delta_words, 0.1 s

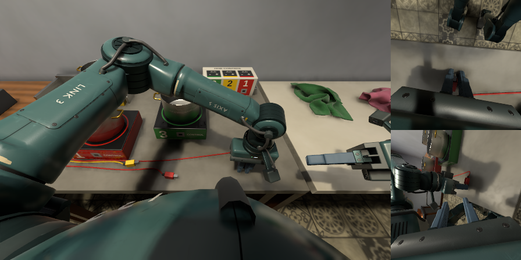R 276 305 173, -84 51 21, 55 75 36, 34. L 151 426 212, -1 100 -1, -99 0 14, 13. Base. Head 11 49. Camera 443, 0 75 66, 100 0 0

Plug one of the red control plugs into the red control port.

L down 1 away 1 close 13 B500500500
